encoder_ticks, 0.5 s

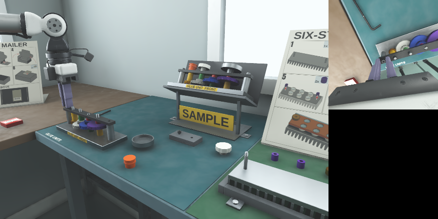R joints -85 97 92 121 85 85 -20, 618 172 80, 0 0 -100, -27 -96 0, 16. Torso joints 632. Base. Camera 165 -443 269, 82 49 -30, 50 -87 -4
1083,3152,3094,3425,3015,3014,1821,16,632,0,0,2048

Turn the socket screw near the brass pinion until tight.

1084,3185,3114,3423,2993,2981,1116,16,632,0,0,2048
